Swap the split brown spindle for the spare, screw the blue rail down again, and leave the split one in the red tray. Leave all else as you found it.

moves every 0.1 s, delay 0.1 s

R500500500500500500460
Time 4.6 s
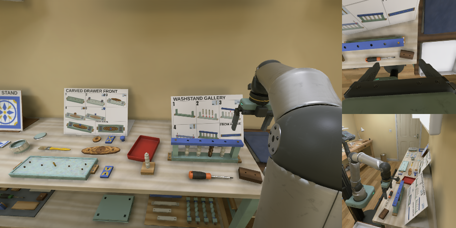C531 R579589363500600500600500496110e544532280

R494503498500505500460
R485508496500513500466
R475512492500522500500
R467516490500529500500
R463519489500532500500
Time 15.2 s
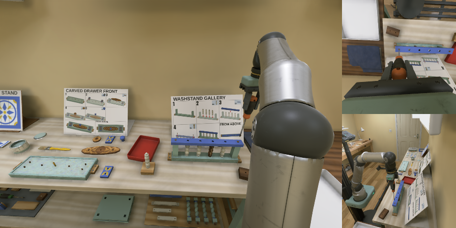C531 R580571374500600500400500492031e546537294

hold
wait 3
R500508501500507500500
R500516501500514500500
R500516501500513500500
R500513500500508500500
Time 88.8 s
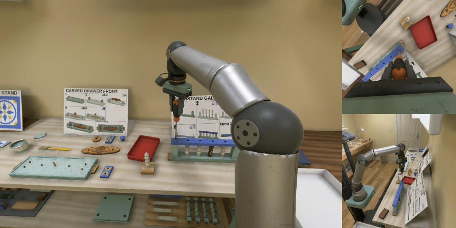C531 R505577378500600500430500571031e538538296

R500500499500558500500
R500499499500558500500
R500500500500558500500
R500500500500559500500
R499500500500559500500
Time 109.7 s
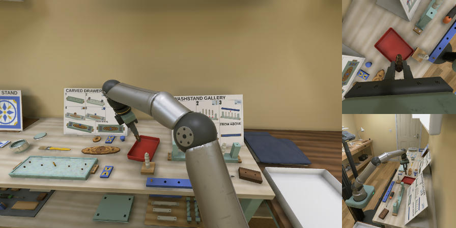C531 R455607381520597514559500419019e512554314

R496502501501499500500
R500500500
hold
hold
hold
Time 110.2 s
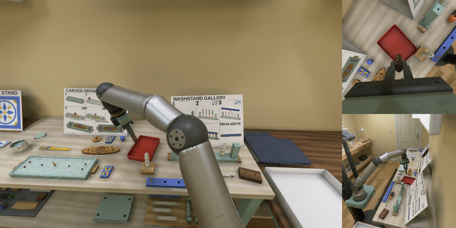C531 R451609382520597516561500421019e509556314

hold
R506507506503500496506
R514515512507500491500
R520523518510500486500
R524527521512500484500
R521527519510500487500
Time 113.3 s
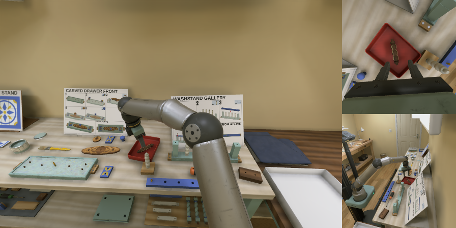C531 R462623382510599507548501412050e521554316

R514468465496523508500e524472472
R515480460497526507500
R517493459497527505500
R515501466498523502500
R510505477499516500500
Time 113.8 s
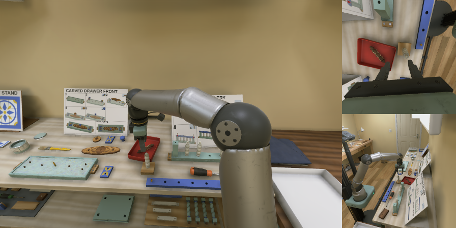C531 R469614364500600500507500400050e530541301

R505504489500509500500
R502501496
hold
hold
R500500500
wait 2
R501508501
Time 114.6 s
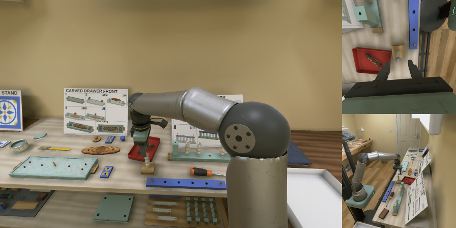C531 R471615359500600500496500400050e532537294

R501516502
R500523502
R500527501
R500527500
R501524500
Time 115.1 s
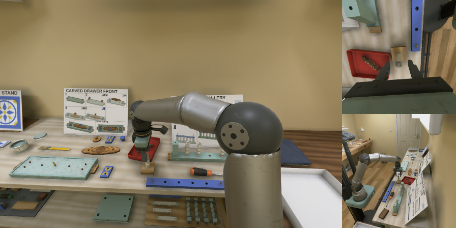C531 R471625360500600500496500400050e531539297

R500519500
R500513500e502504507
R500506500
hold
hold
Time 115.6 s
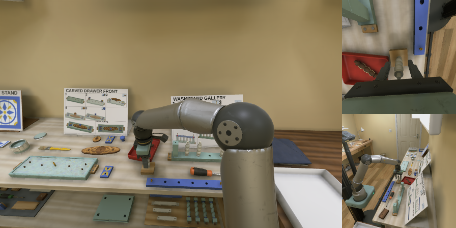C531 R471634360500600500496500400050e531541301

R500500500500500500460
R500500500500500500460
R500501500500500500467
hold
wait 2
R500492500
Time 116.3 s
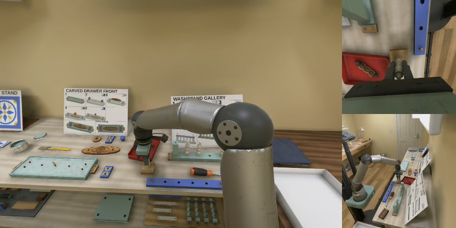C531 R471634360500600500496500400020e531541301

R501482500
R509474500
R520473500
R534482499
R545494499
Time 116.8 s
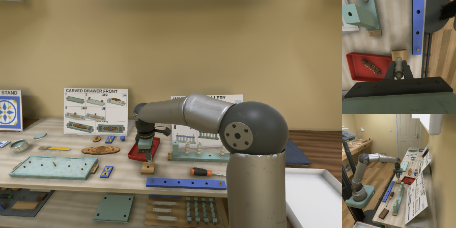C531 R476624360500600501496501400020e533537295

R551500500
R551500500
R551500499
R551500499
R551500500e510496486
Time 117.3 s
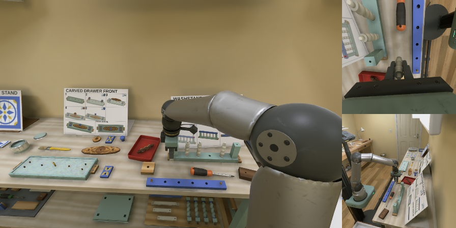C531 R503623359500600500496500400020e540532283

R551500500
R551500499
R550500499
R550500501
R549500504
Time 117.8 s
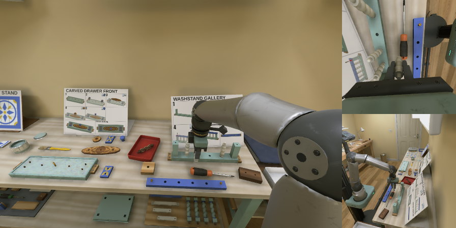C531 R531623359500600501496501400020e544530275

R539501512
R526502521
R514503529
R505504531
R501507527e514512525
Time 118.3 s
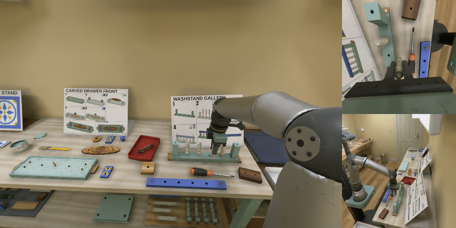C531 R549623367500600500496500400020e551533283

R501509519
R501512509
R499513503
R499511500500500500500
R500510500
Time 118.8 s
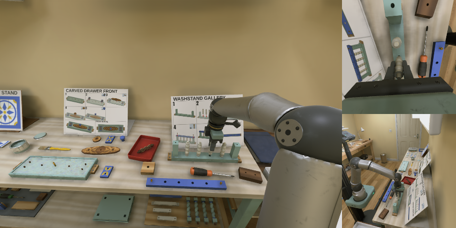C531 R550629376500600500496500400020e556538292

R500510500
R500509500
R500506500
hold
hold
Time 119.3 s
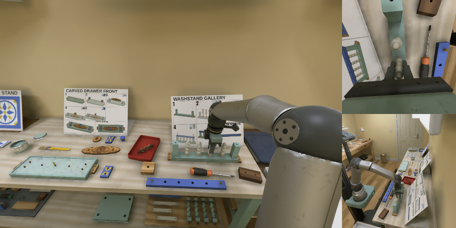C531 R550633376500600500496500400020e556538293

R500503500500500500526
hold
hold
hold
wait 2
R500489500
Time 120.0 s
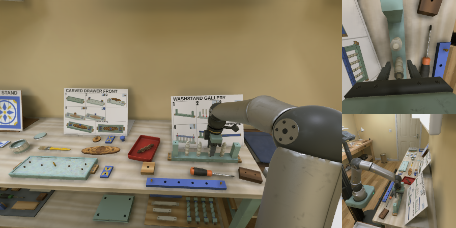C531 R550634376500600500496500400046e556538293

R500477500
R500467500
R499462499500500500514
R494462492
R488468484
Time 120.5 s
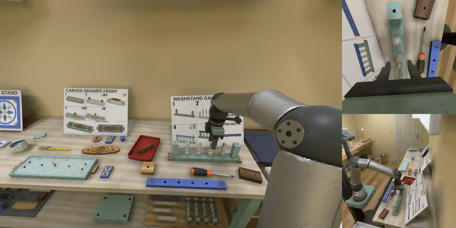C531 R550620376500600500496500400046e554536289

R479482474
R471495465
R467505462
R467511463
R468518467
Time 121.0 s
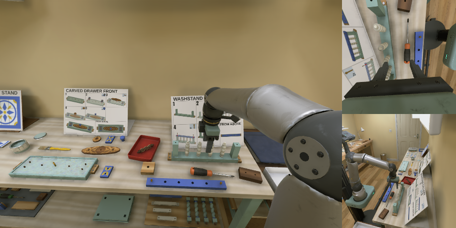C531 R537612361500600501496501400060e544530273

R469524469
R470527472
R471527474
R477522479
R485515485
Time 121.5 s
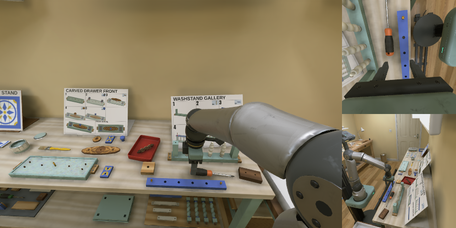C531 R520625344500600501496501400060e536528263

R492508493
R496503498
hold
hold
hold
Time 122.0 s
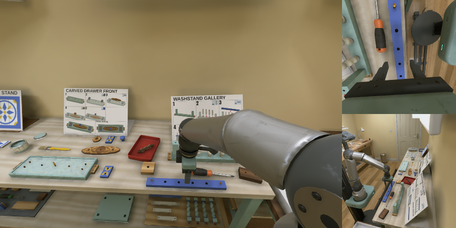C531 R515630340500600500496500400060e536528263

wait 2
R500511500
R500523500
R499531500
R499533500
R500527500
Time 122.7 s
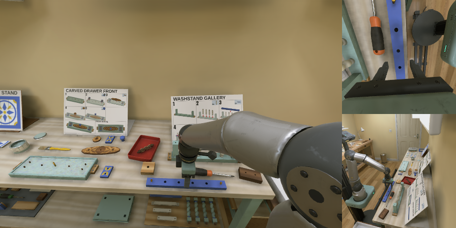C531 R515638340500600500496500400060e538529268

R500517500e508503515
R500508500
hold
hold
R500500500500500500460
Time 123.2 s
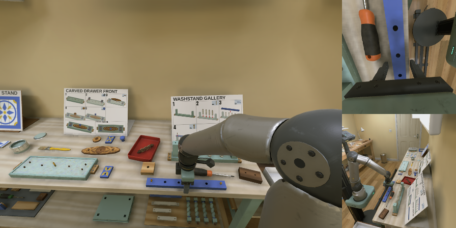C531 R515647340500600500496500400060e541530275

R500501500500500500460
R500501500500500500460
R500500500500500500467
hold
hold
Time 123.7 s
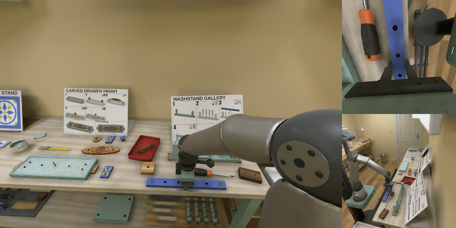C531 R515647340500600500496500400033e541530275

hold
hold
R500489500
R502477502
R509466507
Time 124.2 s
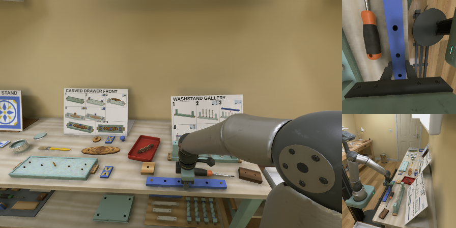C531 R515644340500600500496500400033e540530274

R517461513
R523460518
R528463522
R531465525
R530467526
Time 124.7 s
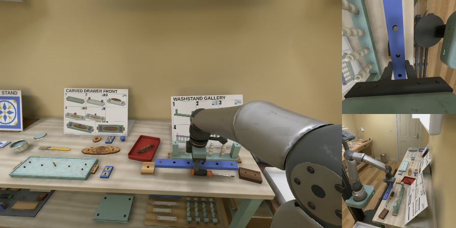C531 R527623349500600500496500400033e539528267

R527473529
R522481532
R517490535500501500500
R514496536
R510501533500500500500
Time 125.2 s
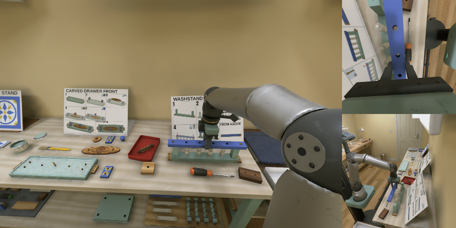C531 R540612367500600500495500400033e546531277

R508505527
R505510516e510508516
R502512506e507505507
R500508501
hold
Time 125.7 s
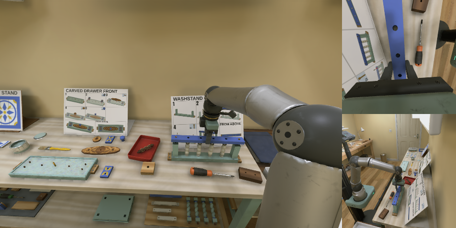C531 R543616376500600500495500400033e552536289

hold
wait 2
R500500499
R500501499
R500503500
R500503500
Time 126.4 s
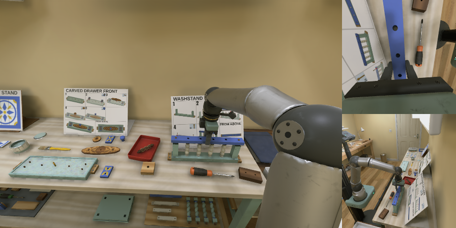C531 R543617376500600500495500400033e552536289

R500503500
R500503500
R499503500
R498502500
R499501499
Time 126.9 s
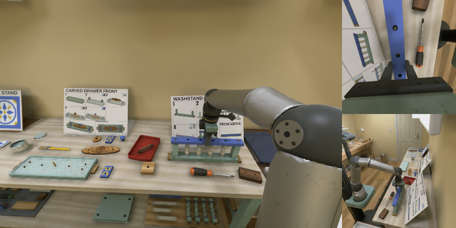C531 R542619376500600500495500400033e553536290

R500501498
R502500499
R503500500
R502501501
R501501502
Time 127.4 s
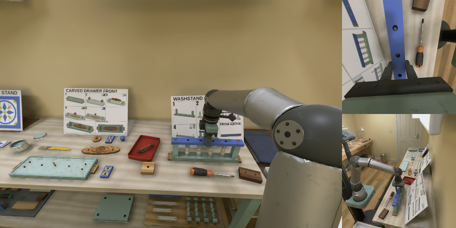C531 R543619376500600500495500400033e553536289

R500501503
R499500502
R499500500
R499500499
R499501499
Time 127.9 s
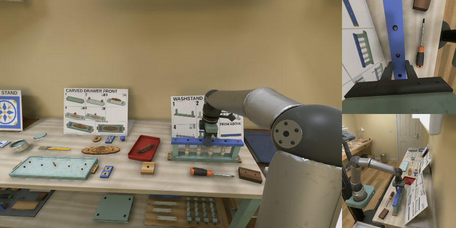C531 R543620377500600500495500400033e553536290

R500502499
hold
hold
R500502500500500500522
hold
hold
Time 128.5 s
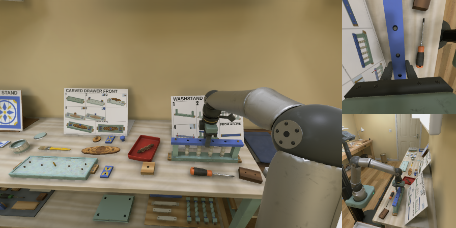C531 R542620376500600500495500400033e553536290

hold
hold
hold
R500491500
R499482498
R496478489
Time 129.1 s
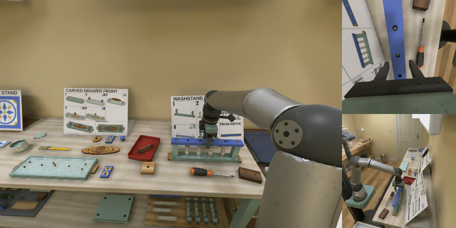C531 R542619376500600500495500400055e552536289

R493478479
R488486469
R484498462
R479508463499502500500
R476516469499504500500
